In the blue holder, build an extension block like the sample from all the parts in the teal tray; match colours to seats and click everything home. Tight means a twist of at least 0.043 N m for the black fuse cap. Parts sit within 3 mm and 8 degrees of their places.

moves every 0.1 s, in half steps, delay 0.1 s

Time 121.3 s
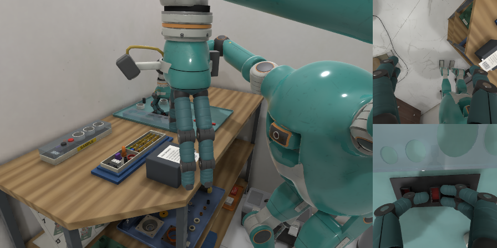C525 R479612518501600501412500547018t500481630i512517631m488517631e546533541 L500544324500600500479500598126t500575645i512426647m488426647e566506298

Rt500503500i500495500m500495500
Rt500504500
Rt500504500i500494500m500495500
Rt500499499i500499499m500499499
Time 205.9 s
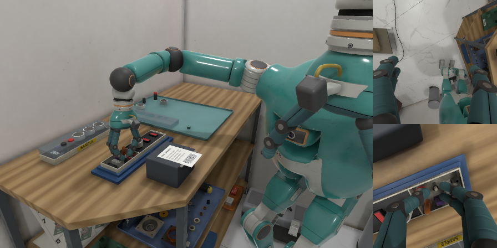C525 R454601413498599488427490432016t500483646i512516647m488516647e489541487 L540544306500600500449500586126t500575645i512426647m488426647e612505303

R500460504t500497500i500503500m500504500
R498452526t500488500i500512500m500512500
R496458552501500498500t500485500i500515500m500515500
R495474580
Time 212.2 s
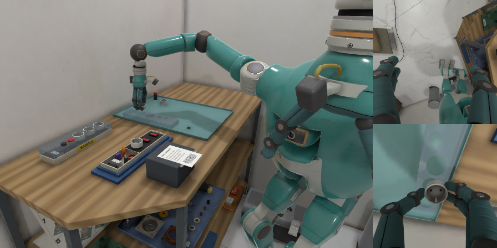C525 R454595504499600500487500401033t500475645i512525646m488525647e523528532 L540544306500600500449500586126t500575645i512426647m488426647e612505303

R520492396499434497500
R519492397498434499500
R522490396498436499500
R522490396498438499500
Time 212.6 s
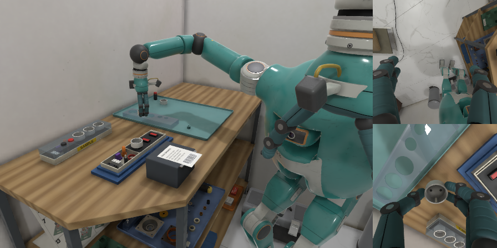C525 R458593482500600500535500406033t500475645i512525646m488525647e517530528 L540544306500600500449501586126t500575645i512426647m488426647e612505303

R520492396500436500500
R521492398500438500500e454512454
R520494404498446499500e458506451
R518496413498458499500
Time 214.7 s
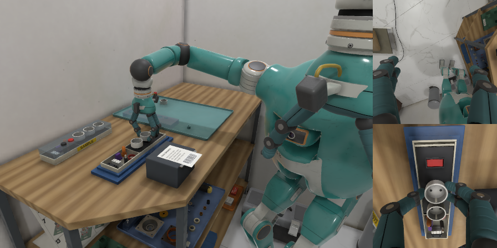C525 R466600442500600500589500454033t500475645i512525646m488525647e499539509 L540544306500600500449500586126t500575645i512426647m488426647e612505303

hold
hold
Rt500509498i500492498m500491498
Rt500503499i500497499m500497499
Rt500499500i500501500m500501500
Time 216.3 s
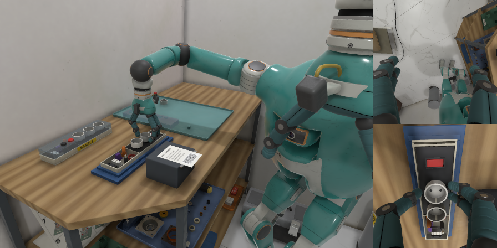C525 R466600442500600500589500454047t500468645i512531646m488531647e499539509 L540544306500600500449500586126t500575645i512426647m488426647e612505303

R502458530500504500500
R505464561500510500500
R506478589500524500500
R508494603500536500500
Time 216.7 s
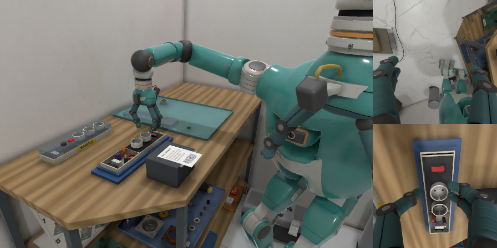C525 R467592448500600500587500451047t500468645i512531646m488531647e503536514 L540544306500600500449500586126t500575645i512426647m488426647e612505303

R508500607500546500500
R508502607500550500500
R508504607500552500500
R508504607501552498500
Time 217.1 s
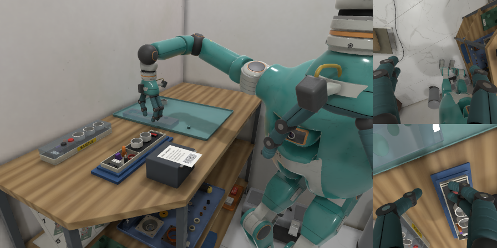C525 R468592471500600499567500426047t500468645i512531646m488531647e517530528 L540544306500600500449500586126t500575645i512426647m488426647e612505303

R507504609501552498500e565480535
R509504610500552500500e563484530
R508504607502550501500e559486526
R508504607502550501500
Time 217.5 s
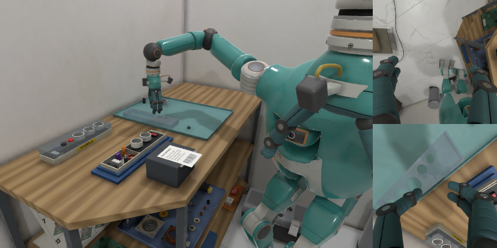C525 R470593494500600499534499406047t500468645i512531646m488531647e532525536 L540544306500600500449500586126t500575645i512426647m488426647e612506303

R508504607500552500500
R510504608500552500500
R508504607502552501500
R508504607503552499500
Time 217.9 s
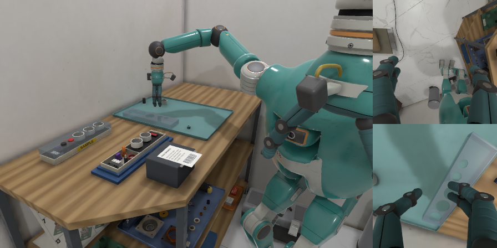C525 R472594518500600499496499400047t500468645i512531646m488531647e542522539 L540544306500600500449500586126t500575645i512426647m488426647e612505303

R508504607503550499500
R508504607502550501500
R508506603500544500500
R508506594500534500500
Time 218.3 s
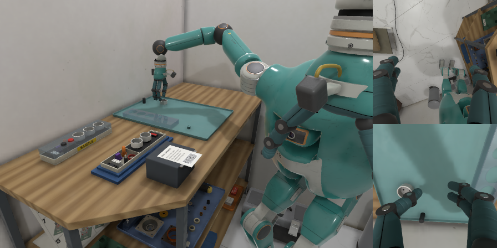C525 R474595544500600500454500411047t500468645i512531646m488531647e546520540 L540544306500600500449500586126t500575645i512426647m488426647e612505303

R507512578502520501500
R505518561502510501500e493516505
R502526535
R500530513
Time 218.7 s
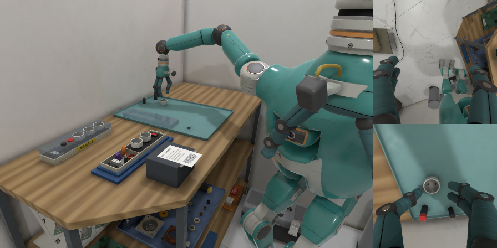C525 R475597558500600500443499418047t500468645i512531646m488531647e546522540 L540544306500600500449500586126t500575645i512426647m488426647e612505303

R501520503
hold
hold
hold
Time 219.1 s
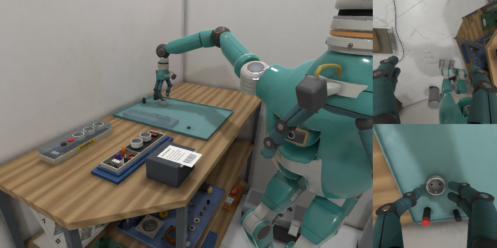C525 R475602560500600500443500418047t500468645i512531646m488531647e544523540 L540544306500600500449500586126t500575645i512426647m488426647e612506303

R500512500500502500500
R500526500
R500530500
R500526500
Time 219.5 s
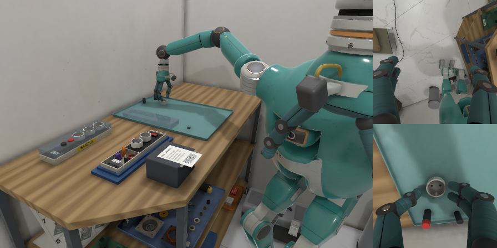C525 R476604560500600500442500419047t500468645i512531646m488531647e544524540 L540544306500600500449500586126t500575645i512426647m488426647e612505303

R500518500
R500512500
R500506500
hold
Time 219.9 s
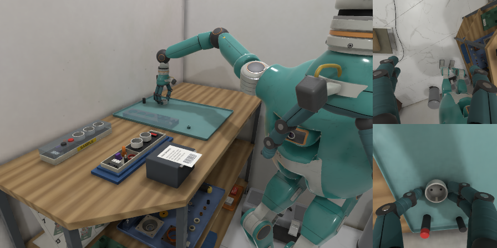C525 R476609560500600500442500419047t500468645i512531646m488531647e543525540 L540544306500600500449500586126t500575645i512426647m488426647e612506303

hold
Rt500505500i500495500m500495500
hold
Rt500505500i500495500m500495500
Rt500505500i500495500m500495500
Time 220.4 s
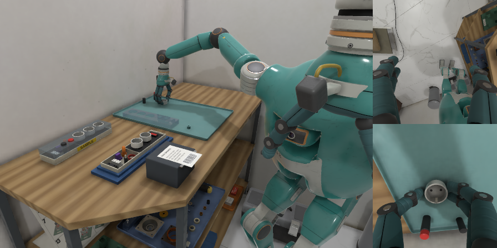C525 R476609560500600500442500419040t500471646i512528646m488528647e543525540 L540544306500600500449500586126t500575645i512426647m488426647e612506303

Rt500505500i500495500m500495500
Rt500502500i500499500m500498500
Rt500507498i500496499m500495499
R500502500t500512496i500492498m500491497
Rt500513495i500490497m500490496
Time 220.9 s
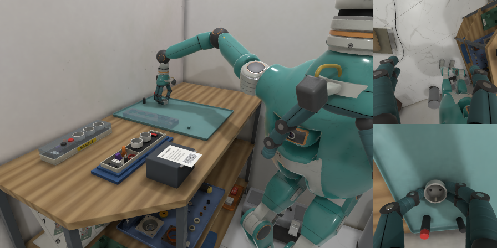C525 R476609560500600500442500419035t500473646i512526647m488526647e543525540 L540544306500600500449500586126t500575645i512426647m488426647e612506303

Rt500514496i500489497m500488497
hold
R500500500
Rm500489497
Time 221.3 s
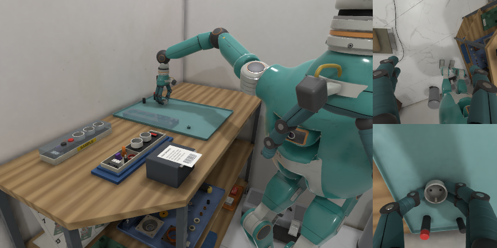C525 R476609560500600500442500419033t500475645i512525646m488525647e543525540 L540544306500600500449500586126t500575645i512426647m488426647e612506303

R500492500
R500476500
R500462487501498498500
R499456463501494498500
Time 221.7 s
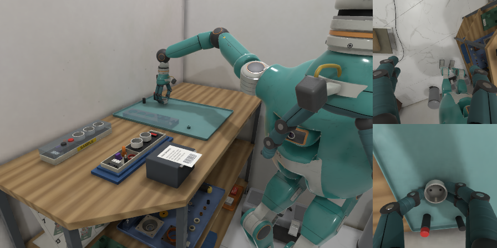C525 R476607560500600500442500419033t500475645i512525646m488525647e543524540 L540544306500600500449500586126t500575645i512426647m488426647e612506303

R497462436500484500500
R496476411500468500500
R497486393498454499500
R495490387498446499500
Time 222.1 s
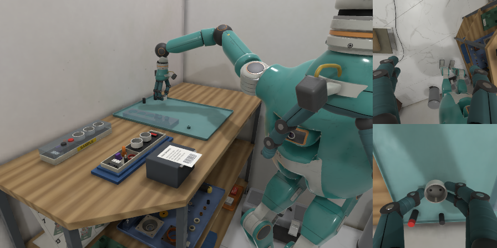C525 R475599547500600500453500412033t500475645i512525646m488525647e546521540 L540544306500600500449500586126t500575645i512426647m488426647e612505303

R494490389500444500500
R496490390500444500500
R496490390498442499500e476514499
R494492389498442499500
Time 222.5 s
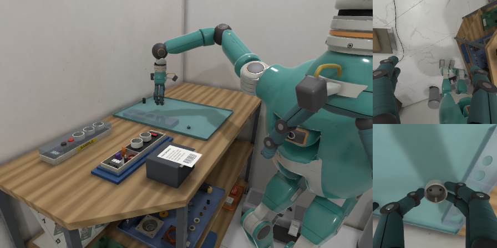C525 R474596521500600501498501400033t500475645i512525646m488525647e543522539 L540544306500600500449500586126t500575645i512426647m488426647e612505303

R496492390498442499500
R497492388498444499500
R497490388498444499500
R496490390498442499500
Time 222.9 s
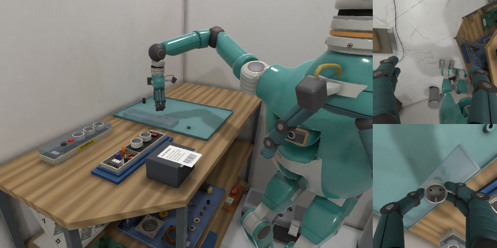C525 R473594500500600500535501406033t500475645i512525646m488525647e536524537 L540544306500600500449500586126t500575645i512426647m488426647e612505303

R496490390498442499500
R496490390500444500500
R497492393500448500500
R496494397498454499500
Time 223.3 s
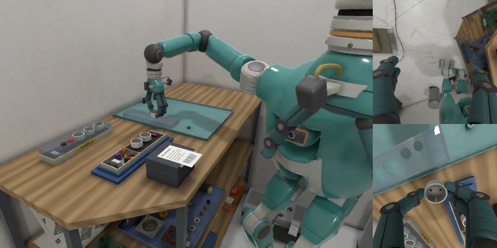C525 R472592476500600501571500430033t500475645i512525646m488525647e522528531 L540544306500600500449501586126t500575645i512426647m488426647e612505303

R497500409498466499500
R497510427500480500500
R498520452500492500500
R500528478
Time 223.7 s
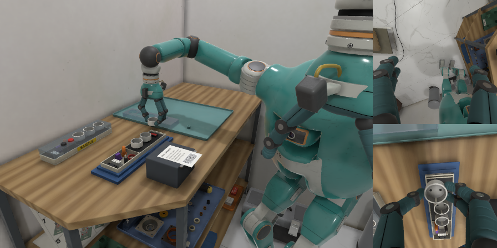C525 R472592456500600501587500451033t500475645i512525646m488525647e508533520 L540544306500600500449501586126t500575645i512426647m488426647e612505303

R500526496
R502514501497500501500
hold
hold
